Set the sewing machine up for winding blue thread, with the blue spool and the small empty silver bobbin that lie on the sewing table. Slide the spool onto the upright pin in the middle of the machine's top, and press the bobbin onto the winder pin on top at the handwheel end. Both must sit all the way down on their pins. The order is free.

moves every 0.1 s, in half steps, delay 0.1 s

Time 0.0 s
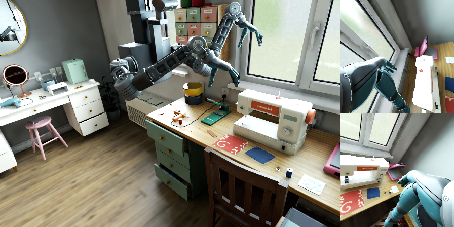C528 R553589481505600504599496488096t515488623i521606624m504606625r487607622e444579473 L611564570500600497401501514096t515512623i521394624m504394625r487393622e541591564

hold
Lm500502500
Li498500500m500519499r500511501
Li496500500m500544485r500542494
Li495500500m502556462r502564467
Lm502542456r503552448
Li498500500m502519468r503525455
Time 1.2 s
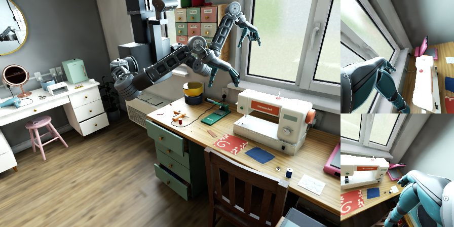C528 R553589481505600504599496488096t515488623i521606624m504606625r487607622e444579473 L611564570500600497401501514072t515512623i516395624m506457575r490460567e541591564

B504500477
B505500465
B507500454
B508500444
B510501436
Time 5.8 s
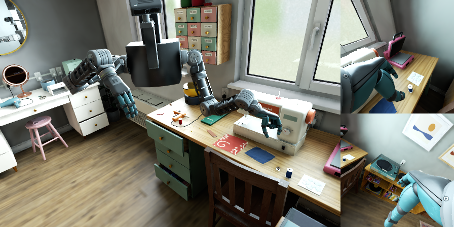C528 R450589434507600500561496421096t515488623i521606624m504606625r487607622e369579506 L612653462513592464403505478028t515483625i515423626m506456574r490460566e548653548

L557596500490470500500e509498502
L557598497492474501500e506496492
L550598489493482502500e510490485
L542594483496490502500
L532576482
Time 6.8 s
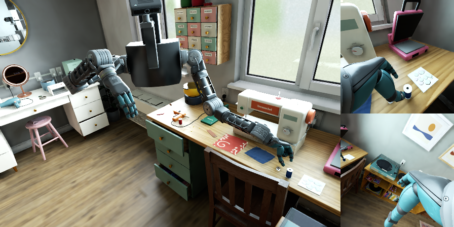C528 R450589434507600500561496421096t515488623i521606624m504606625r487607622e369579506 L632693457521589460412499453028t515483625i515423626m506456574r490460566e553649543

L500500500
hold
hold
hold
L496510492
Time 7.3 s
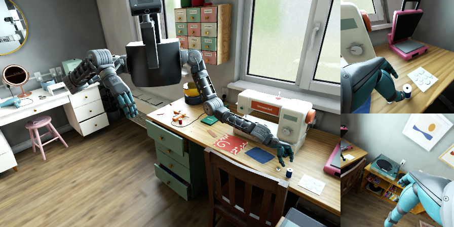C528 R450589434507600500561496421096t515488623i521606624m504606625r487607622e369579506 L632693457521589460412499453028t515483625i515423626m506456574r490460566e553649543

L495522483
L499536476
L506544477
L509540482
L506528489
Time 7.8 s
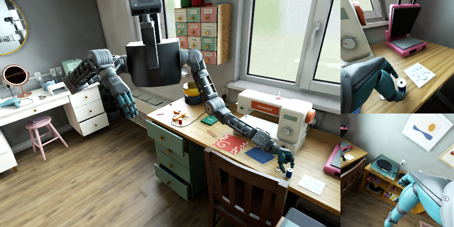C528 R450589434507600500561496421096t515488623i521606624m504606625r487607622e369579506 L632701452521589460412499453028t515483625i515423626m506456574r490460566e554646539

L505516494
L504512495
hold
hold
hold
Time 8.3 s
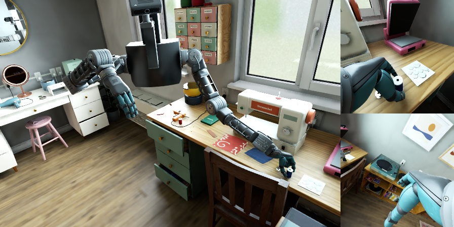C528 R450589434507600500561496421096t515488623i521606624m504606625r487607622e369579506 L633705450521589460412499453028t515483625i515423626m506456574r490460566e556643535

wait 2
Lt500494500i500506500
hold
L499500502t500494500i500506500
Lt500495500i500507500
Lt500496500i500507500
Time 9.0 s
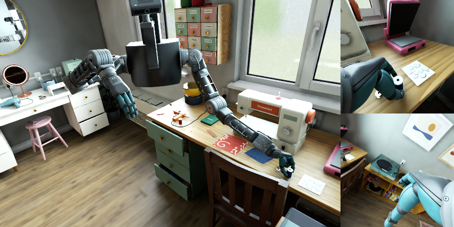C528 R450589434507600500561496421096t515488623i521606624m504606625r487607622e369579506 L633705451521589460412499453020t515477625i515428626m506456574r490460566e556644536

Lt500496500i500507500
Lt500495500i500507500
Lt500498499i500504499
Lt500493498i501508497m500500499r500500499
Lt501489497i502512496m500500497r500500497
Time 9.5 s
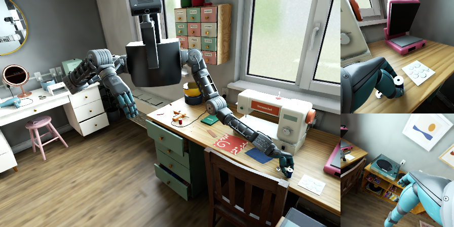C528 R450589434507600500561496421096t515488623i521606624m504606625r487607622e369579506 L633705451521589460412499453014t515474625i515435627m506456574r490460566e556644536

L500498500t501486496i502512496
L500484500m500500497r500500497
L500466500t501487497m500500497r500500497
L500440503i502513496m500500497r500500497
L501418506
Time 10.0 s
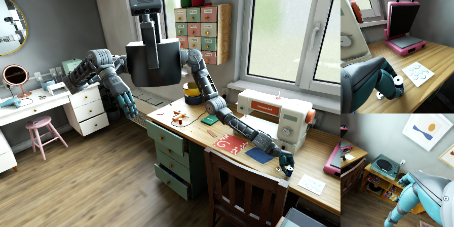C528 R450589434507600500561496421096t515488623i521606624m504606625r487607622e369579506 L633701451521589460412499453012t515473624i516436625m506456571r490460562e555644537

L501404511500496500500m500500497r500500497
L502396517500494500500
L502392523500492500500
L501392527500490500500m500500497r500499498e506500502
L503394528501490498500
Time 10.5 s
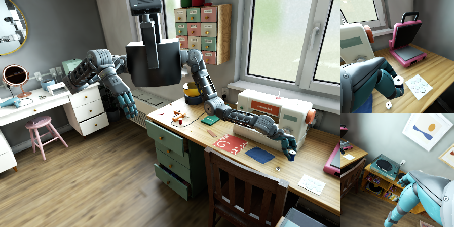C528 R450589434507600500561496421096t515488623i521606624m504606625r487607622e369579506 L634676455522589460414499450012t515473624i516436625m506456567r490460558e554646539

L503394528501490498500
L503394528500488500500m500499498r500499499
L505394529500488500500
L507398536500488500500
L506400543500486500500r499498499
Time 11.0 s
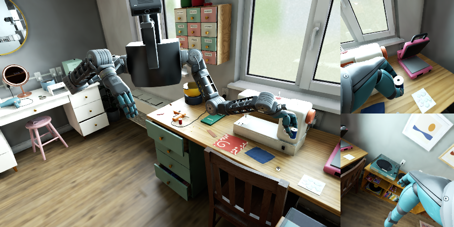C528 R450589434507600500561496421096t515488623i521606624m504606625r487607622e369579506 L635648462527589463419500441013t515473624i516436625m506455563r490458556e556644536

L507406555502486501500
L509412562500486500500e505482481
L512422574500488500500e481486472
L510434583500488500500e465488464
L513448593500486500500e462488464
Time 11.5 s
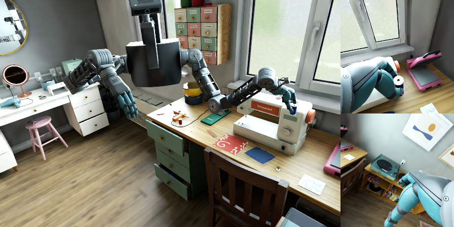C528 R450589434507600500561496421096t515488623i521606624m504606625r487607622e369579506 L637624478531589466426500432013t515473624i516436625m506455563r489456555e557639530

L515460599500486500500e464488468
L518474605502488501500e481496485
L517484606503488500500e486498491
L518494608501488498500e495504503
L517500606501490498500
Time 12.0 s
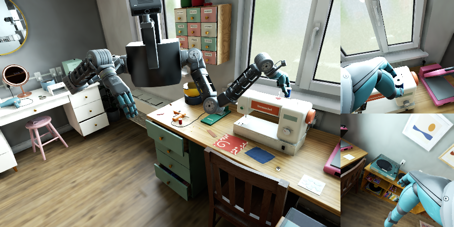C528 R450589434507600500561496421096t515488623i521606624m504606625r487607622e369579506 L642614505534589470435499424013t515473624i516436625m506455563r489456555e551637524

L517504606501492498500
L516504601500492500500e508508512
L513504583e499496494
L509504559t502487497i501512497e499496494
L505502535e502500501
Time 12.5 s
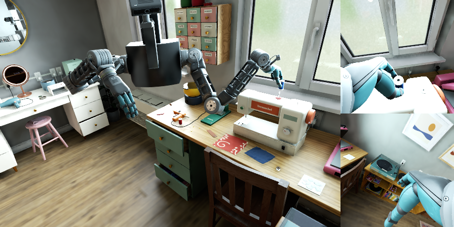C528 R450589434507600500561496421096t515488623i521606624m504606625r487607622e369579506 L646615531536589472440499420013t515473624i516436625m506455563r489456555e552639527

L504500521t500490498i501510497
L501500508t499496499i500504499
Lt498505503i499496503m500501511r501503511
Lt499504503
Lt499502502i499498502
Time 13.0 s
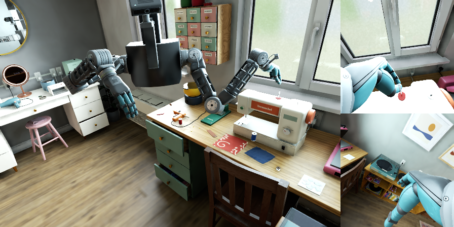C528 R450589434507600500561496421096t515488623i521606624m504606625r487607622e369579506 L647615536536589472440499420000t516462622i517447623m507456565r490457557e552639527

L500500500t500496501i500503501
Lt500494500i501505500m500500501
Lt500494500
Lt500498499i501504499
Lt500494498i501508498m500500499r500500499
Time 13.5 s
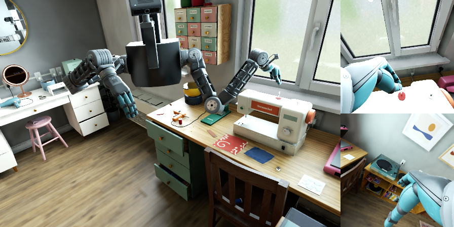C528 R450589434507600500561496421096t515488623i521606624m504606625r487607622e369579506 L647615536536589472440500420000t515460625i517447626m506456574r490459566e552639527

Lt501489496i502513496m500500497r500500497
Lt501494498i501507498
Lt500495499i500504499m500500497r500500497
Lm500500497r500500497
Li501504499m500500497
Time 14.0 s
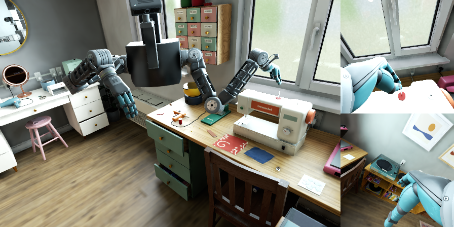C528 R450589434507600500561496421096t515488623i521606624m504606625r487607622e369579506 L647615536536589472440500420000t515460624i517449625m506456571r490459563e552639527

Lt501496498i501502499 B500500497
Lm500500501r500500501 B499499491
Lt501495498i501504498m500500501r500500501 B497497483
Li500504499r500499500 B495495475
Lm500500499 B494494467
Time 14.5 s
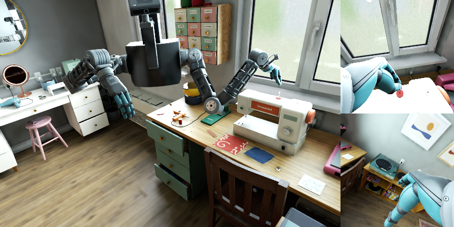C528 R446589435507600499559496419096t515488623i521606624m504606625r487607622e366579509 L645615532536589472438500421000t515460624i517449625m506456569r490459562e550639525

B493493459
Lt500496499 B492491452
B491489446
Lr500500499 B490487440
B489485434
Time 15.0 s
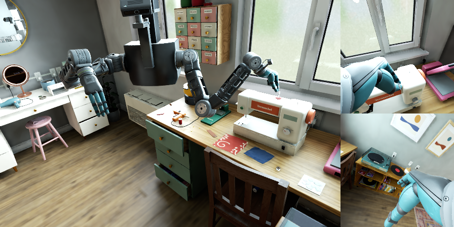C528 R418589444506600498546496411096t515488623i521606624m504606625r487607622e351579530 L630615509531589466427500432000t515460624i517449626m506456568r490458561e535639517

B489483428
B489481424
Li501503499 B490480421
B491478418
B492477416
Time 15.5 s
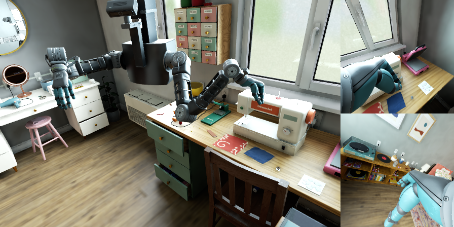C528 R373589469506600497520496402096t515488623i521606624m504606625r487607622e331579569 L595615476521589460411500454000t515460624i517449626m507456568r490458560e505639509

Lt500497498i500501499 B492476415
Lt500497499m500500501r500501501 B494475415
Lr500501502 B496475415
Lt501496499 B498475416
Li500499500m500500501 B499476418
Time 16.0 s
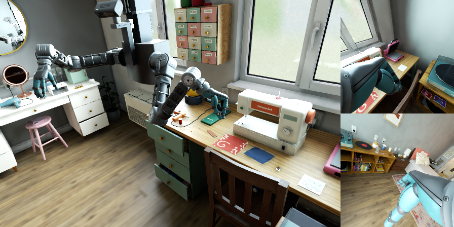C528 R327589510505600495489496401096t515488623i521606624m504606625r487607622e318579618 L540615449507589455401500483000t514462624i517451625m506456569r490459561e465639507

Lt500496498m500500501 B500477421
Lm500500501r500500501 B502479425
B503481429
Li501500500r499500500 B503482434
Lt501495499m500500499r500500499 B504484439
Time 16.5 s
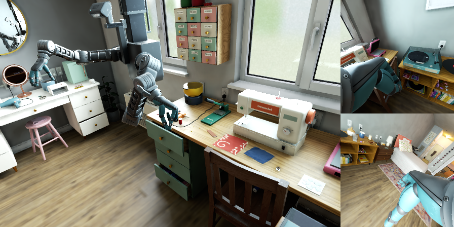C528 R296588556503600494462495408096t515488623i521606624m504606625r487607622e317579663 L482615437494589455401500512000t514462624i517451625m506456570r490459563e427639514

Lm500500498r500499498 B505487446
B504489453
Lt500496498 B503490460
B503492467
B503495475
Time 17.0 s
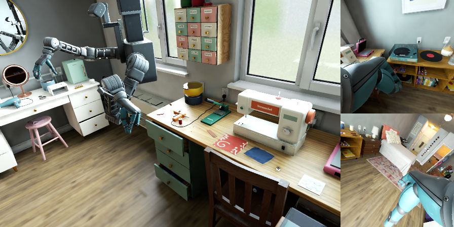C528 R282589590502600493445496417096t515488623i521606624m504606625r487607622e323579690 L442615437486589457405500531000t515462624i518451625m506456568r490458561e403639524

B502497483
Lt500496499 B501498491
Li500499500
hold
hold
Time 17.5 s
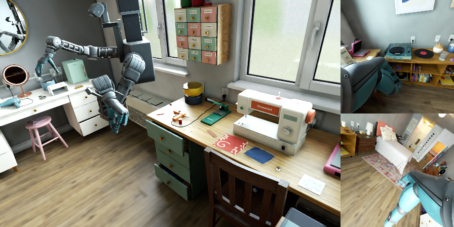C528 R278589600502600494440496420096t515488623i521606624m504606625r487607622e326579698 L430615439483589458407500536000t515462624i518451625m506456568r490458561e396639527

hold
hold
hold
hold
Le493496502
Le464480509
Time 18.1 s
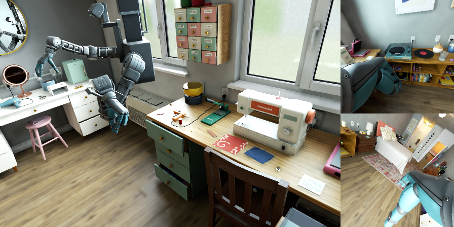C528 R278589600501600494440496420096t515488623i521606624m504606625r487607622e326579698 L430615438483589458407500536000t515462624i518451625m506456568r490458561e396639527

L500500500e438460517
L500502500e428448522
Le431442521
Le434438521
Le438432519
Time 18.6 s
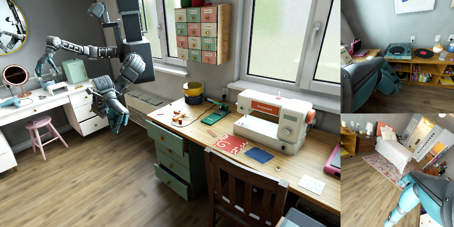C528 R278589600501600494440496420096t515488623i521606624m504606625r487607622e326579698 L430615438483589458407499536000t515462624i518451625m506456568r490458561e381628531

L500500500e444426519
Le449424518
L502502501e455422518
Lt500497499i500498500e460416514
L500502500500498500500i500498500e466414514
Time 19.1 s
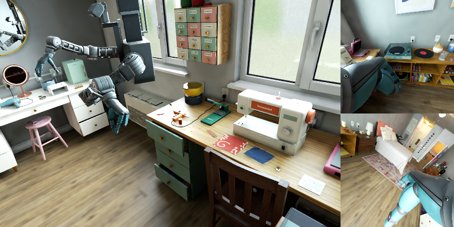C528 R278589600501600494440496420096t515488623i521606624m504606625r487607622e326579698 L430615438483589458407500536000t515462624i518451625m506456568r490458561e367609536

Li500498500e473412511
L500500500i500498500e480410509
L502500501i500498500e487408507
L502502501501500498500i500498500e489410507
Li500498500e497410507
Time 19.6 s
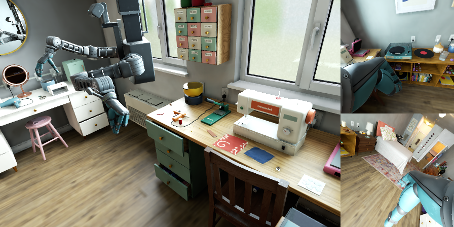C528 R278589600501600494440496420096t515488623i521606624m504606625r487607622e326579698 L430615438483589457407500536000t515462624i519451625m506456568r490458561e360585539

Li500498500e502408507
Li500498500e510414500
L499502502i500498500e514416501
Li500498500e520416501
L500502500502500501500i500498500e525418497
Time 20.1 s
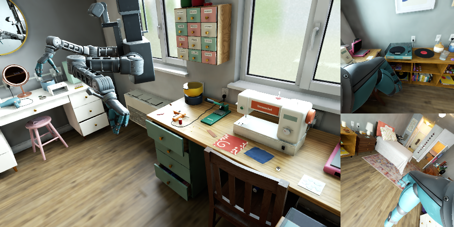C528 R278588600501600494440496420096t515488623i521606624m504606625r487607622e326579698 L430615438484589457407500536000t515462624i519451625m506456568r490458561e361562540

Li500498500e529422495
L500500500i500498500e534426496
L503506505501500498500t500497499e532438495
L517516514503502497500t500506500i499489502m500500502r500501501e529454490
L534530522505504494500t500518501i498476503m500500504r500501504e531460481
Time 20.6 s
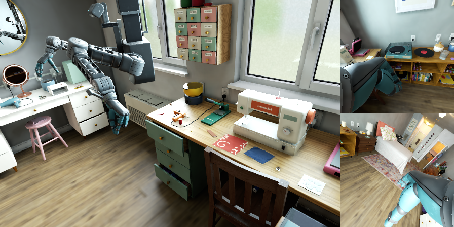C528 R278589600501600494440496420096t515488623i521606624m504606625r487607622e326579698 L430615439483589458407500536000t515462624i519451625m506456568r490458561e369542539

L549546532510506490500t500524500i498471502m500500506r500501505e550446466
L558554539512508489500i498474500e593412452
L557552541513508487500t500509499i498484498e637392441
L551548539513508487500t500502500i499496498e647410442
L546546535513508487500e622450447
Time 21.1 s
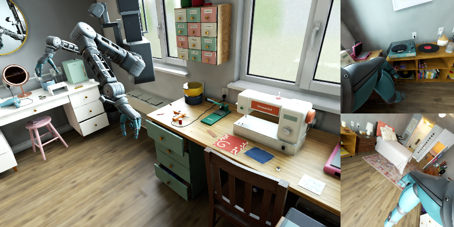C528 R278589600501600494440496420096t515488623i521606624m504606625r487607622e326579698 L443627447489593466409504541032t514486624i516420627m506456574r490460566e389523529

L555554540514510486500i500503499e595484446
L566562548518512481500t500499500
L572566551519514479500
L572568551520514478500t500499500
L573568549522514476500
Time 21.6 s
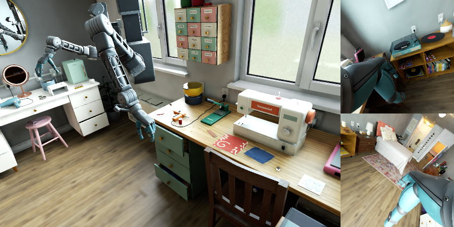C528 R278589600502600494440496420096t515488623i521606624m504606625r487607622e326579698 L459642459501598480415511551031t515485624i516422626m506456575r490460566e415518514

L573568549522514476500t500498501i499501500
L575568550522514476500
L574568552522514476500
L572568551523514478500
L572568551524514476500
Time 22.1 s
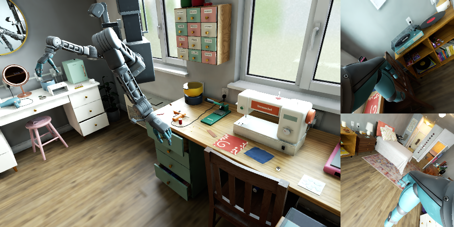C528 R278589600502600494440496420096t515488623i521606624m504606625r487607622e326579698 L480660473521598499425517564029t515483625i515423626m506456575r490460566e424534497

L572568551523516475500
L574568552522516476500
L572570551522514476500
L572570551520514478500
L571570552520514478500
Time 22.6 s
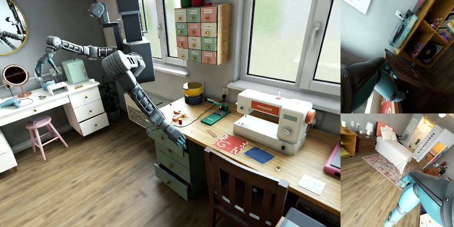C528 R278589600502600494440496420096t515488623i521606624m504606625r487607622e326579698 L500678486543589514439517577029t515483625i515423626m506456575r490460566e434558485

L572570554519514479500
L574570552518512481500
L574570552518512481500
L572568551517512483500
L568566550514510486500
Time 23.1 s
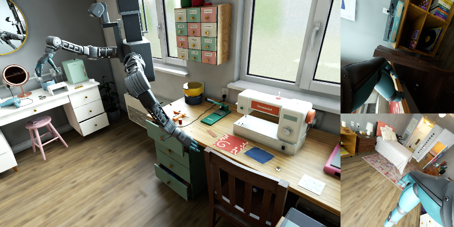C528 R278589600502600494440496420096t515488623i521606624m504606625r487607622e326579698 L520697500561576523452513587029t515483625i515423626m506456575r490460566e456582484

L556556542512508489500
L542542531508506493500
L525526517504504495500
L514514509
hold
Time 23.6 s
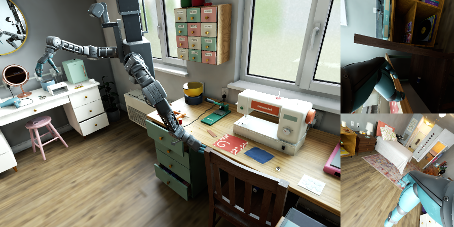C528 R278589600502600494440496420096t515488623i521606624m504606625r487607622e326579698 L534709510570567526458509590029t515483625i515423626m506456575r490460566e471597491

hold
hold
R514502511505492497500 L500500500
R527506524511482493500
R535506530513476490500
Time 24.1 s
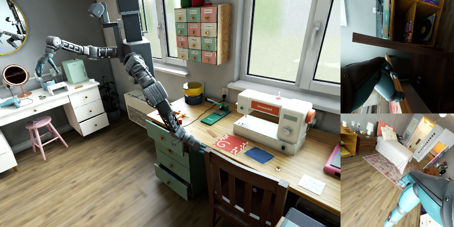C528 R280589601502600495442497419096t515488623i521606624m504606625r487607622e326579698 L534710511570567526458509591029t515483625i515423626m506456575r490460566e472598492

R536506532514472489500
R536506529516470487500
R533508529516470487500
R533506526517470488500
R531506525517470488500
